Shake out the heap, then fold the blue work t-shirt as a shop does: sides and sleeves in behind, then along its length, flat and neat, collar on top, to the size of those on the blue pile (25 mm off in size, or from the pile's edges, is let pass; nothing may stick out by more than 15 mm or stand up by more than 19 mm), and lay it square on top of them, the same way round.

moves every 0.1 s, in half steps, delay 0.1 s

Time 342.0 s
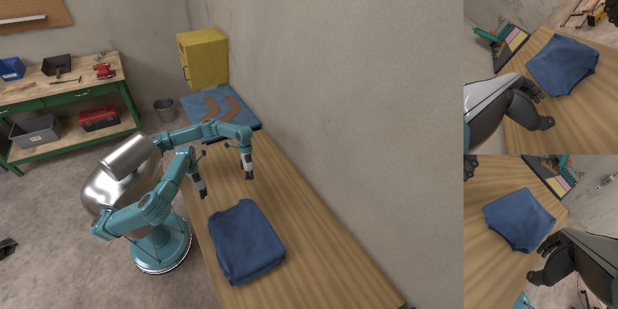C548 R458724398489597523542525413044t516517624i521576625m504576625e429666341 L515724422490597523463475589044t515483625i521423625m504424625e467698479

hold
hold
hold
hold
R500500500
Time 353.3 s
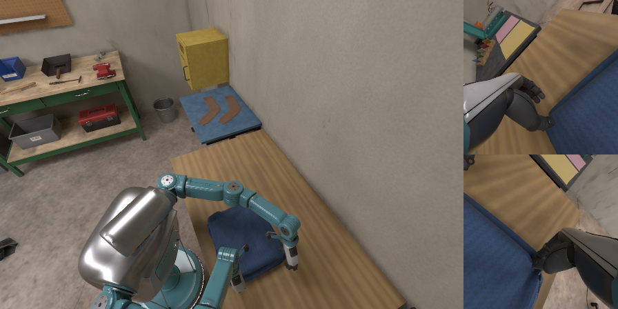C548 R501765306487594532537534414000t515541625i521549625m504547625e468688251 L556759325491597522462476589044t515483624i521424625m504424625e500713384

L488500501493500498500
L487502503493500498500
L486504501493500498500
L490502500
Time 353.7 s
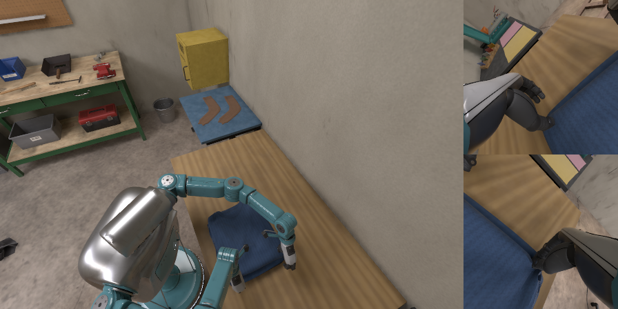C548 R501765306487594532537534414000t515541625i521549625m504547625e468688251 L554759325493598517462481590044t515483624i521424625m504424625e500716390

hold
hold
hold
L500508500
L500514500
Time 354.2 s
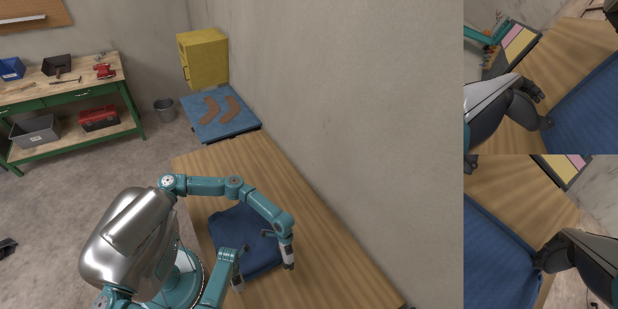C548 R501765306487594532537534413000t515541625i521549625m504547625e468688251 L553759325493598516462482591044t515483624i521424625m504424625e500716391

L500516500
L500516503
L500516503
L500516500
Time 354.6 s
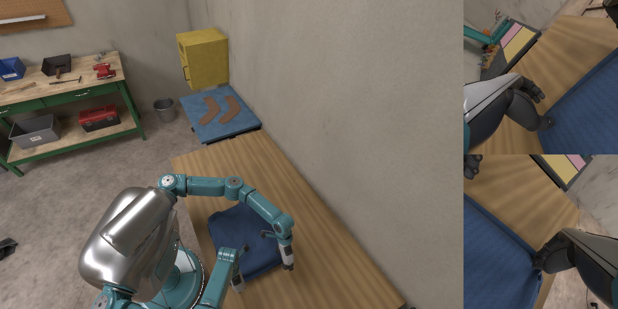C548 R501765306487594532537534413000t515541625i521549625m504547625e468688251 L553762326493598516462482591044t515483624i521424625m504424625e500718392

L502516499
L500514500
L500510500
hold
